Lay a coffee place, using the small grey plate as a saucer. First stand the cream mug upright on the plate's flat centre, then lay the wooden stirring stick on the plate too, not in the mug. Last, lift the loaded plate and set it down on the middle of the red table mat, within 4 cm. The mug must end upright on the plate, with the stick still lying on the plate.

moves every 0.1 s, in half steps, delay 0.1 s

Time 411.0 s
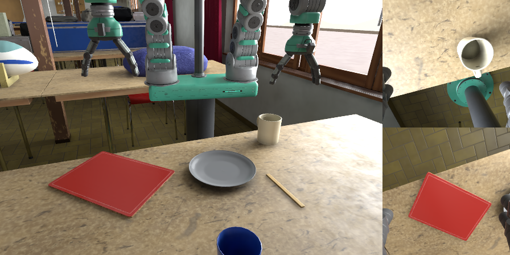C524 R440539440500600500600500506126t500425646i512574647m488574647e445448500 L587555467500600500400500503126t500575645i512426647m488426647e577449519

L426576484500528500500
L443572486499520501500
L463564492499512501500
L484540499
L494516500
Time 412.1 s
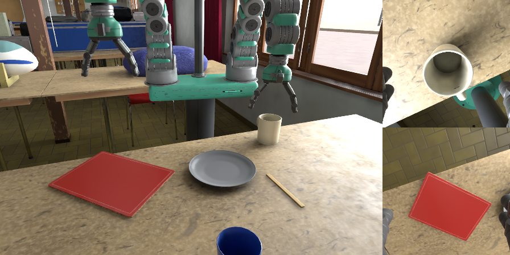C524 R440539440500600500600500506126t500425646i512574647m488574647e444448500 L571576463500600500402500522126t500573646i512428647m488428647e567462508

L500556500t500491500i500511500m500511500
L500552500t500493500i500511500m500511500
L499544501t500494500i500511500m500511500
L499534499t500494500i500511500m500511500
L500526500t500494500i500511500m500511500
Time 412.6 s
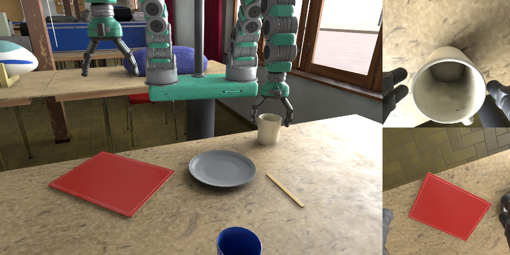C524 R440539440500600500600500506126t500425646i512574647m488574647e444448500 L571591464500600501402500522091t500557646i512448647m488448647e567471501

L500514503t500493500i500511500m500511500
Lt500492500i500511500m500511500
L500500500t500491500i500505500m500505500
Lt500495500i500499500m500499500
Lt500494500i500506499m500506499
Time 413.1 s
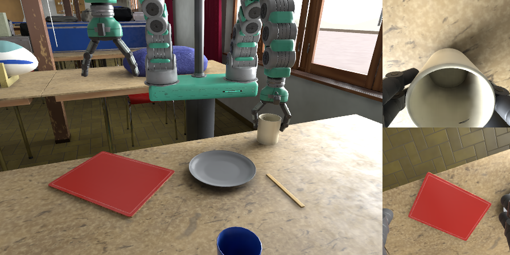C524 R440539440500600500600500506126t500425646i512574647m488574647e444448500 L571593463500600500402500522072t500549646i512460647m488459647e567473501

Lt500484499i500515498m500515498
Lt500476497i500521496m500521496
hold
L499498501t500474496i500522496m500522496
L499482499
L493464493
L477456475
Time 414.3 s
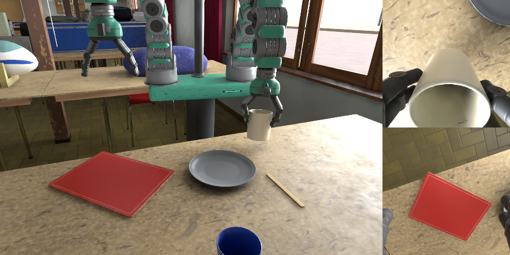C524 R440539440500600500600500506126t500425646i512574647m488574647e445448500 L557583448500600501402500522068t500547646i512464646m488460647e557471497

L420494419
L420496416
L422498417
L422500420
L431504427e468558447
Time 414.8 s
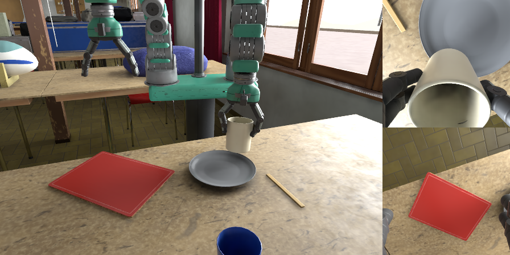C524 R440539440500600500600500506126t500425646i512574647m488574647e445448500 L535581426500600501402500522068t500547646i512464646m488460647e547483483

L441508437
L459522457
R500500500 L476528473
L489518486
L499508496
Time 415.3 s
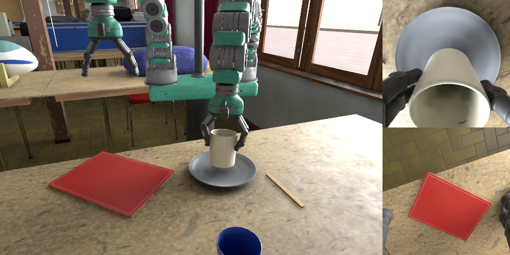C524 R440539440500600500600500506126t500425646i512574647m488574647e445448500 L523586413500600501402500522068t500547646i512464646m488460647e540498471

hold
hold
L501508499
L501518499
L501520499
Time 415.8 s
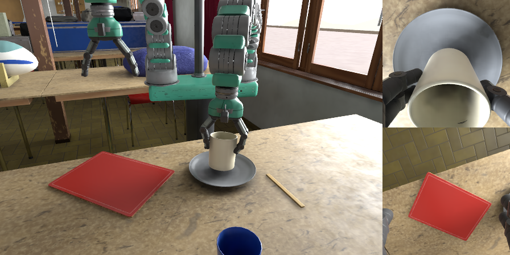C524 R440539440500600500600500506126t500425646i512574647m488574647e444448500 L523588412500600500402500522068t500547646i512464646m488460647e540499471

L501516501
L501512501
L501512501
hold
hold
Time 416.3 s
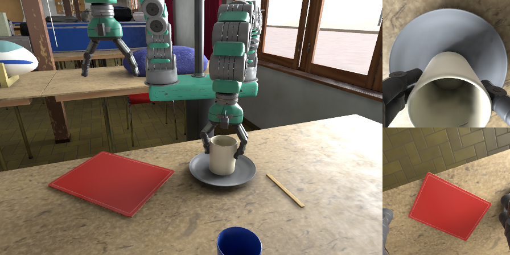C524 R440539440500600500600500506126t500425646i512574647m488574647e444448500 L523591412500600500402500522068t500547645i512464647m488460646e540502470

hold
hold
hold
hold
L499506501t500477498i500513498m500520498
Lt500492502i500501502m500507502
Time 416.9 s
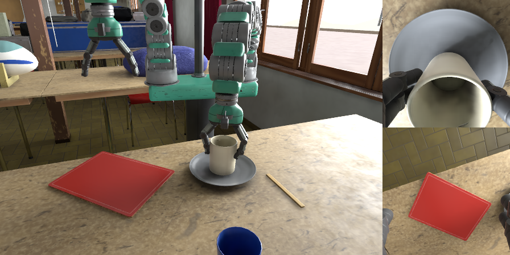C524 R440539440500600500600500506126t500425646i512574647m488574647e444448500 L523591412500600500402500522068t500547645i512464647m488460646e540502470

Lt500508504i500487503m500486504
L501506501t500524501i500468501m500475502
Lt500524499i500466498m500472499
hold
Lt500508498i500489497m500488497
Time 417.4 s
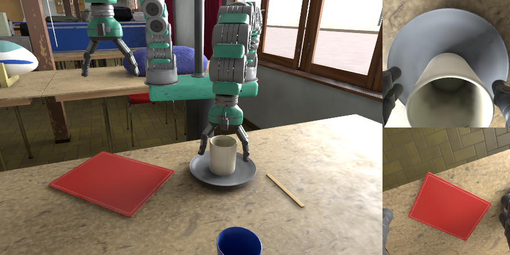C524 R440539440500600500600500506126t500425646i512574647m488574647e444448500 L523592412500600500402500522118t500569647i512433648m488434649e540502470

Lt500505499
Lt500504499
L500486500497500500500t500495499i500506500m500505499
L500460500494500500500t500488500i500512500m500511500
L500434500490500501500i500512500m500511500
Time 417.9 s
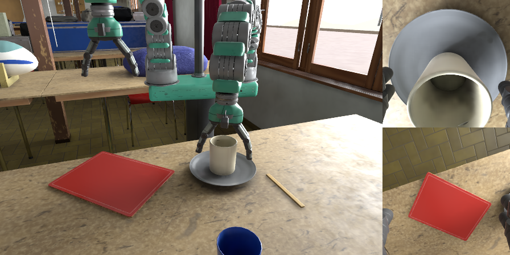C524 R440539440500600500600500506126t500425646i512574647m488574647e445448500 L523588412500600498402500522119t500569646i512433647m488433647e540499472

L500414494484498504500t500490499i500511499m500511499
L500410475482492507500t500493500i500511500m500511500
L501430448483484509500t500494500i500512500m500511500
L515474428485476510500t500494500i500512500m500512500
L538526425487470510500t500493499i500512495m500511497
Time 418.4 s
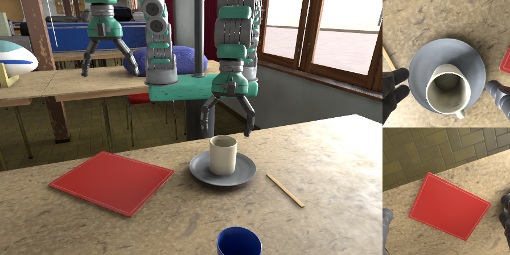C524 R440539440500600500600500506126t500425646i512574647m488574647e445448500 L524570404495599484401497513091t500557646i512449647m488448647e542487476

L563562436494468509500t500493499i500512490m500511492
L580574453500466508500t500492500i500513485m500513486
L587576477507466507500t500491497i500511489m500512487
L592568503514468506500t500490494i500511494m500511492
L582562528518472504500t500490490i500510498m500510497
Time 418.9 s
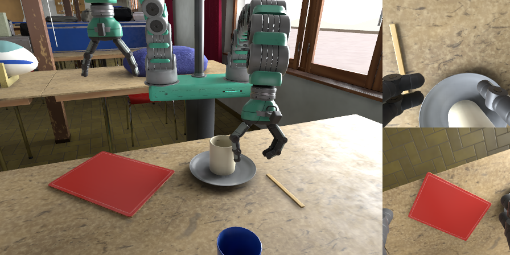C524 R440539440500600500600500506126t500425646i512574647m488574647e444448500 L545587392493599485403490480055t500543643i512471631m488470632e556505465

L567552546520478503500t500489487i500506499m500506499
L541546543517486500500t500489490i500505499m500506499
L521546524513494498500t500492494m500504499
L507538507508498500500t500494498m500503500
Lt500495500m500502500
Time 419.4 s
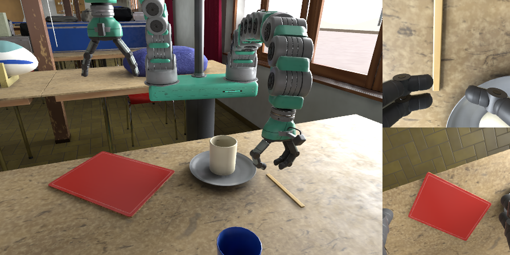C524 R440539440500600500600500506126t500425646i512574647m488574647e444448500 L556601401493600498406493467032t500528629i512479630m488478630e563511463

Lt500494500i500501500
Lt500496499
Lt500498500
L500510500i500501500m500501500
L500526500t500497499i500503499m500504499
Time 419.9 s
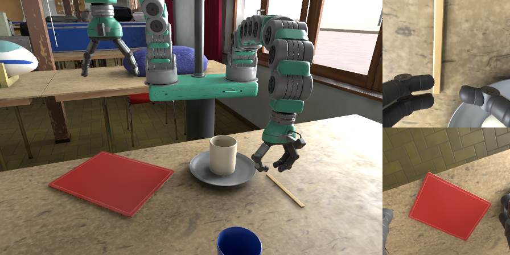C524 R440539440500600500600500506126t500425646i512574647m488574647e444448500 L556601401493600498406493467026t500523629i512480630m488480630e563512463

L499536501t500499500i500500501m500500501
L499538501i500499500m500499500
L500532500
L500524500i500499500m500499500
L500516500
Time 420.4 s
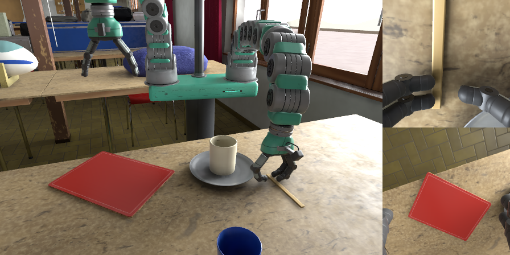C524 R440539440500600500600500506126t500425646i512574647m488574647e445448500 L556609401493600497406493467024t500521629i512481629m488481629e562517462

L499514501i500498502
Li500498503m500497503
Li500497504m500496504
hold
L499510501t500494500i500502503m500502503
L499508501
L499508501i500503502m500503502
Lt500497500i500504501m500503501
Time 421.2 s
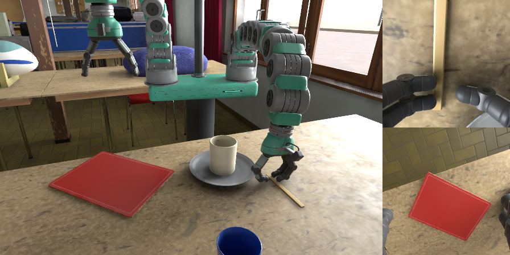C524 R440539440500600500600500506126t500425646i512574647m488574647e445448500 L556609401494600497406493467017t500517629i512483629m488483629e562517462

Lt500497500m500504501
Lt500497500i500503501
L499506501t500497500i500503502m500503502
Lt500497500i500503502m500503502
Lt500496500i500503502m500503502
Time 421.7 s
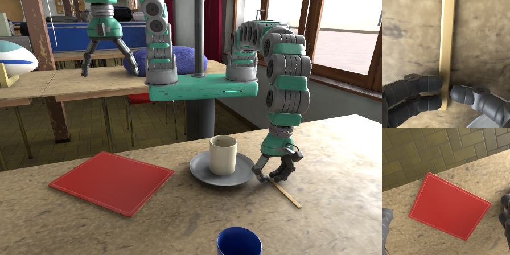C524 R440539440500600500600500506126t500425646i512574647m488574647e444448500 L556609401493600497406493467007t500513630i512489629m488489629e562517462

Lt500496500i500503502m500503502
Lt500501499i500504501m500504501
Lt500501499i500504501m500504501
Lt500499499i500499501m500499501
Lt500496499i500499501m500499501
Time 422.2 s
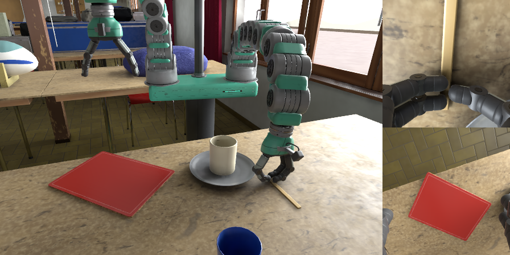C524 R440539440500600500600500506126t500425646i512574647m488574647e445448500 L556609401493600497406493467000t500512629i512495629m488495629e562517462

Lt500495498i500499500m500499500
hold
hold
L500494503t500498499
L501482501t500502500i500496502m500496502
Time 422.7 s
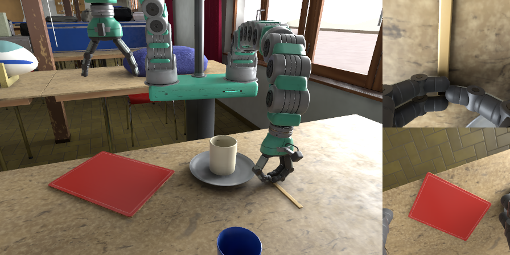C524 R440539440500600500600500506126t500425646i512574647m488574647e444448500 L555609401493600497406493467000t500508628i512495628m488495628e562517462

L503476497500504500500t500509501i500490502m500490502
L504478496501506499500t500514503i500486502m500486502
L504484496t500512502
L504494496500502500500t500507501i500493500
L504500499m500497500
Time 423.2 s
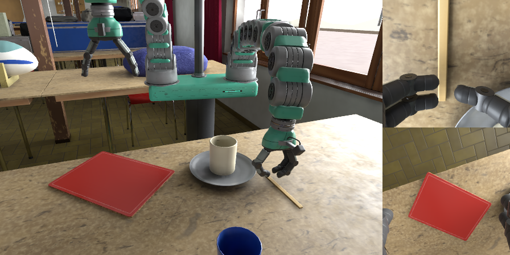C524 R440539440500600500600500506126t500425646i512574647m488574647e444448500 L556604400494600498405493470019t500519630i512483631m488483631e563515462

Lt500501499
hold
L500500500
L500502500
L500512503500496500500
L500522506500492500500
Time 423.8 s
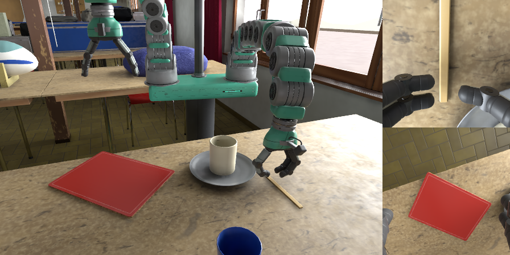C524 R440539440500600500600500506126t500425646i512574647m488574647e444448500 L557605400493600498405493469025t500522629i512480630m488480631e563516462

L500524506
L500522503
L500518500500498500500
L500514500
hold
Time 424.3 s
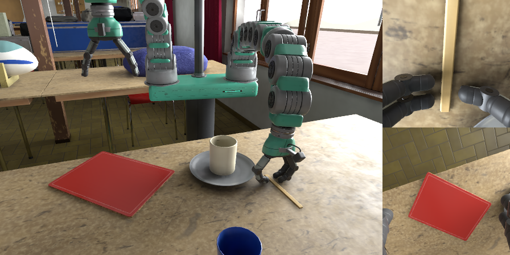C524 R440539440500600500600500506126t500425646i512574647m488574647e445448500 L557610401494600498406493466024t500522629i512480629m488480629e563518462

hold
Lt500497500i500501501m500501501
Lt500494500i500503501m500504501
hold
Li500504501
Lt500497500i500503501m500503501
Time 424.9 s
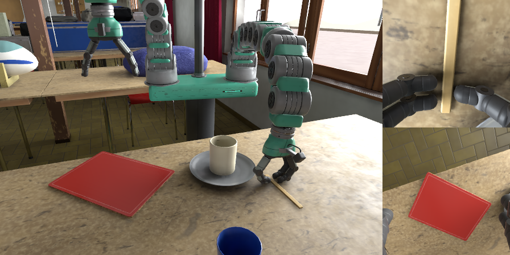C524 R440539440500600500600500506126t500425646i512574647m488574647e445448500 L557610401494600498406493466016t500517629i512483629m488484629e563518462

Li500503501m500503501
Lt500497500i500503501m500503501
Lt500497500i500503501m500503501
Lt500497500i500503501m500503501
Lt500501500i500503501m500498501
Lt500500499i500499501m500499501
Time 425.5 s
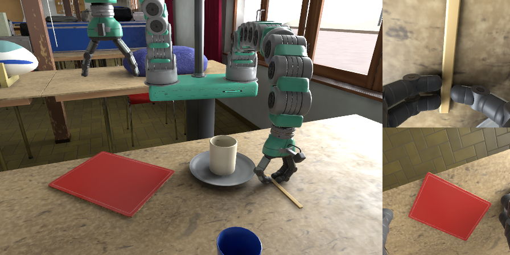C524 R440539440500600500600500506126t500425646i512574647m488574647e444448500 L557610401494600498406493466008t500513630i512488630m488488629e563518462

Lt500498498i500500501m500501500
Li500500501
Lt500497499i500501500
Lm500502500
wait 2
L499492501
L497476500500504500500
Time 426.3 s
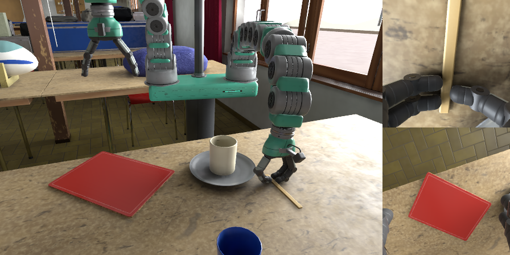C524 R440539440500600500600500506126t500425646i512574647m488574647e444448500 L557610401494600498406493466007t500512629i512488630m488488629e563517462

L493462499497520500500i500502500
L489458497497538500500i500502499
L484462496497556500500m500502499
L480472495494568500500
L477480495494574500500i500502499
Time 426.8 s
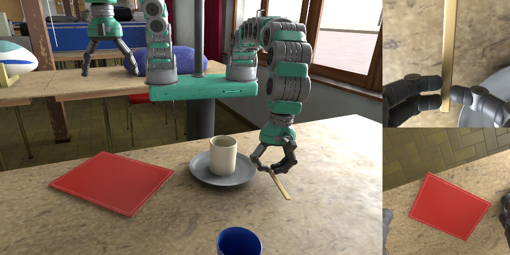C524 R440539440500600500600500506126t500425646i512574647m488574647e445448500 L554601400493600497400493499007t500512629i512488630m488488630e563513462

L479484493494576500500e508512497
L477488495494576500500
L477490495494574500500
L474492495494574500500
L473492496493574501500
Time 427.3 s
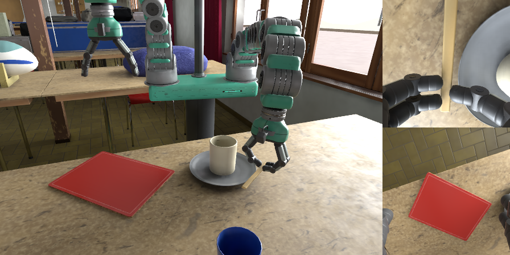C524 R440539440500600500600500506126t500425646i512574647m488574647e444448500 L548597399492600497423496564006t500512629i512488630m488488630e563515462

R500500500 L470496502493576501500
L468502507494570500500
L470512519497546500500e497506511
L480522528499518501500e499486518
L492516520e502484516
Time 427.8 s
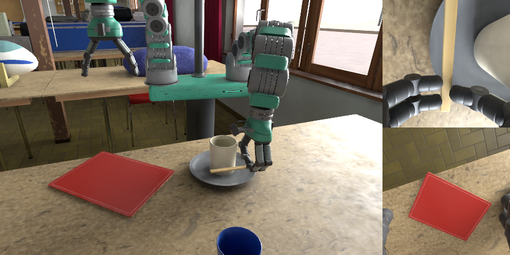C524 R440539440500600500600500506126t500425646i512574647m488574647e444448500 L539599402490599497470500595006t500512629i512488630m488488630e562519464

L497504506500500500500e500494506
Le501500501
hold
L501502501
L501510504
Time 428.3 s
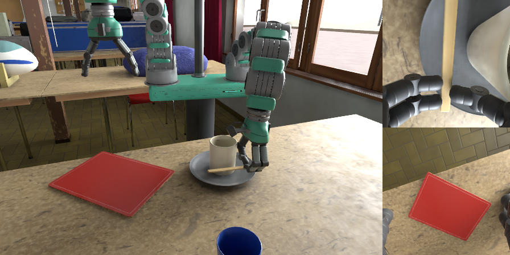C524 R440539440500600500600500506126t500425646i512574647m488574647e445448500 L539599403490599497470500595006t500512629i512488630m488488630e562518465

L501520507
L501520507
L501514504
hold
L500504503t500499500i500503498m500502499
